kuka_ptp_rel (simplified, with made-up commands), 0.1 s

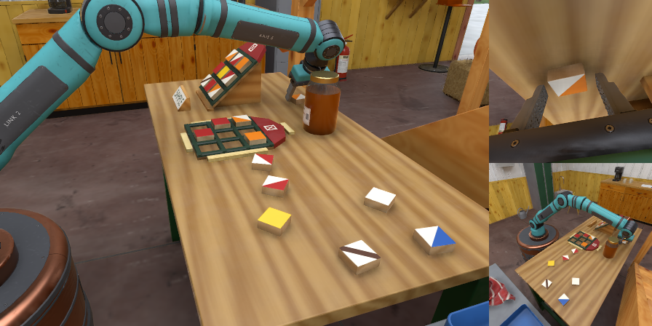R joints -26 46 57 32 80 -98, 915 540 23, -24 46 -85, -89 -46 0, 67. Camera 815 -597 404, -6 87 -49, 100 7 0

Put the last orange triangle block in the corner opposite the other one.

PTP_REL {A1 -0.04, A2 -0.08, A3 0.19, A4 0.01, A5 -0.12, A6 -0.03}
GRIP(27.0)
